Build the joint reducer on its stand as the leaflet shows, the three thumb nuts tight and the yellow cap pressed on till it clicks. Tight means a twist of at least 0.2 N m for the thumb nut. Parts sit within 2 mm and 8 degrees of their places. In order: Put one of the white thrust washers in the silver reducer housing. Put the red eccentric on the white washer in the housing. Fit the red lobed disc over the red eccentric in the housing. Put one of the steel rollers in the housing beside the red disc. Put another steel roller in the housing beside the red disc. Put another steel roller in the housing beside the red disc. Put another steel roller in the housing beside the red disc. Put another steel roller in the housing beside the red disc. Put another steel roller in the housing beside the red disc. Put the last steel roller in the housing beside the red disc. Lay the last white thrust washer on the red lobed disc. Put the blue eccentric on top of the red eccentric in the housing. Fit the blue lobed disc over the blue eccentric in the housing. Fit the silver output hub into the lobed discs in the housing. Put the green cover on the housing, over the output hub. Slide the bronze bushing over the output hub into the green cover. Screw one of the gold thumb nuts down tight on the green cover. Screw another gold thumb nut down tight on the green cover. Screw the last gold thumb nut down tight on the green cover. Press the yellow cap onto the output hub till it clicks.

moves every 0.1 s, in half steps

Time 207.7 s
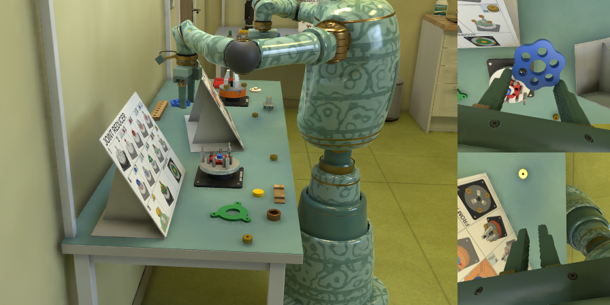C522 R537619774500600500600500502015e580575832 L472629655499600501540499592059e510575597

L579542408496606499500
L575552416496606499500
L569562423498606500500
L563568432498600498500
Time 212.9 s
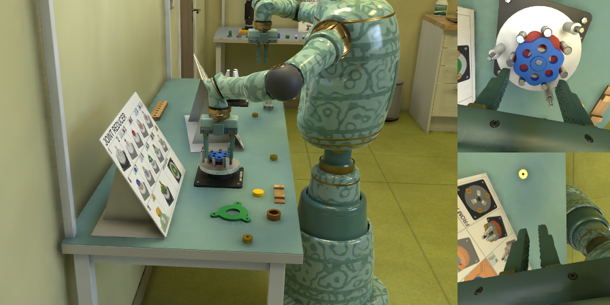C522 R537619774500600500600500502015e579575832 L496660631500600500600500494065e536586574

L489420514500476500500
L478418526500456500500
L470428535500440500500
L470440537502438500500e462484525
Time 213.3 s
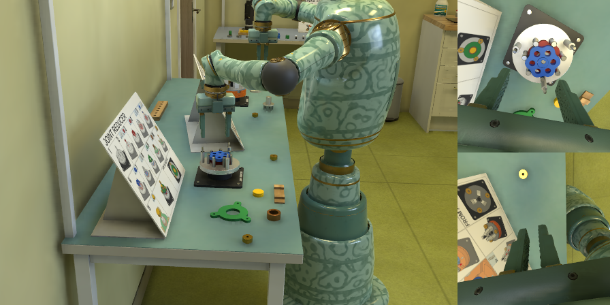C522 R538619774500600500600500502015e579575832 L492644636500600500597500523065e532583576

L475452532502448500500
L483466521500464500500
L489478514500476500500
L494490507500488500500
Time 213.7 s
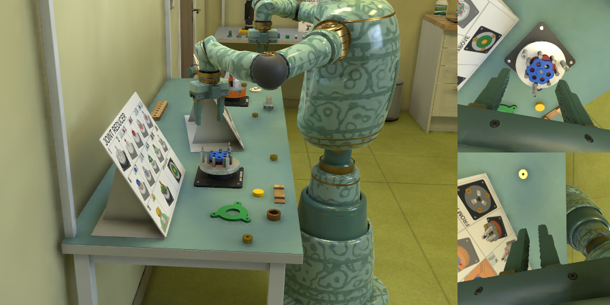C522 R537619774500600500600500502015e579575832 L487636641499600500586500551065e526580580

hold
hold
hold
hold
B499502500
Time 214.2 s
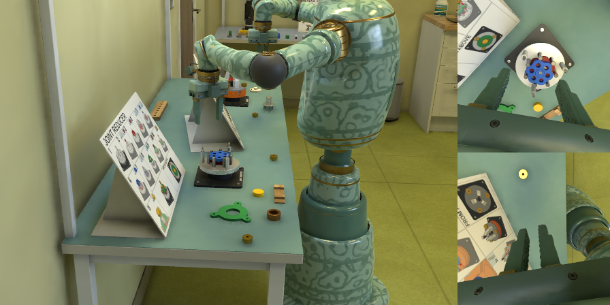C522 R537619774500600500600500502015e579575832 L487636641499600500586501552065e526580580

B497506501
B495511503
B492518504
B488524506
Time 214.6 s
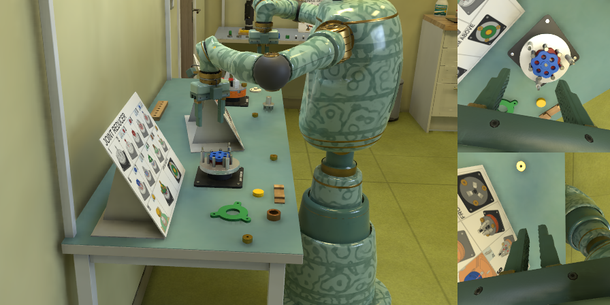C522 R538619768500600500600500502015e580575827 L489636634499600500585501552065e528580575

B485529507
B483533508
B482537509
B481540510
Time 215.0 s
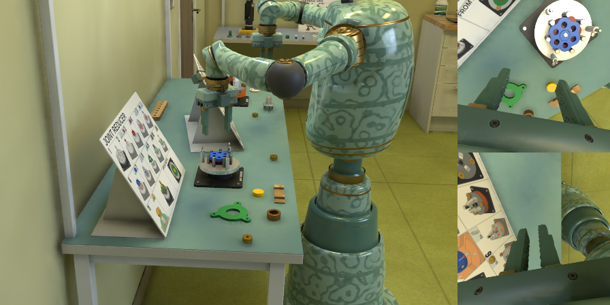C522 R540619750500600500600500505015e580575812 L494636615499600500584501555065e534580558

B479543511
B478544511
B478543511
B478543511
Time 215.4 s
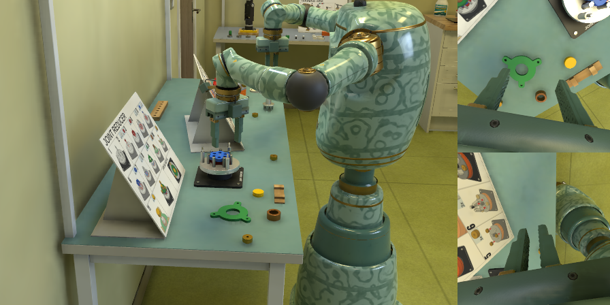C522 R543619728500600500600500508015e581575791 L502636591499600500582501557065e543580536

B479542510
B481539510
B483535509
B484532508
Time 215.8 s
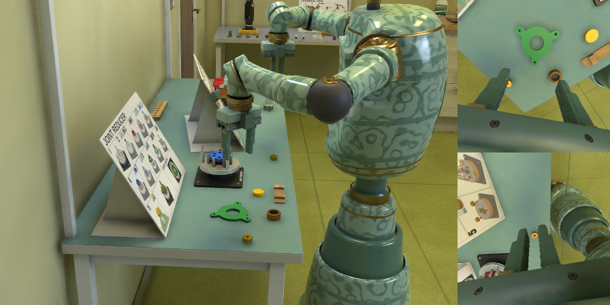C522 R546619708500600500599500511015e582575772 L508636571499600500580500560065e552580516

B487527507
B490521505
B493516504
B495509502
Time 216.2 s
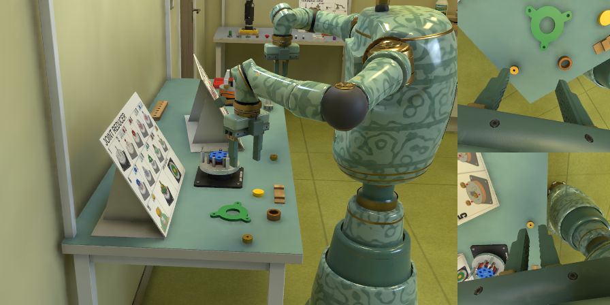C522 R548619698500600500599500513015e583575761 L512636560499600500579500561065e557580505

hold
hold
hold
hold
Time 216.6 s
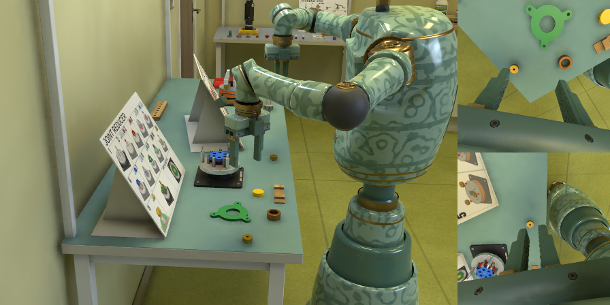C522 R548619699500600500599500512015e583575761 L512636561499600500579501561065e558580504

hold
hold
hold
hold
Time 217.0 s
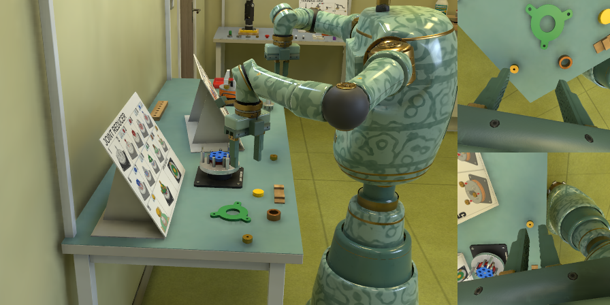C522 R548619698500600500599500512015e583575761 L512636561499600500579501561065e558580504

hold
R502506521502502500525
R502514547504504501500
R504524580506506501500
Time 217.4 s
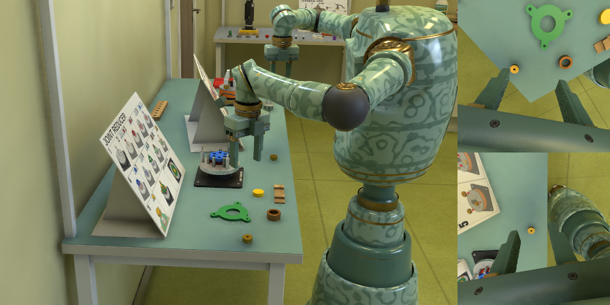C522 R548621705500600502599500511040e588575762 L512636561499600500579500561065e558580504

R503532603508508502500
R504538617508510500500
R502538625510510500500
R504540628510510500500
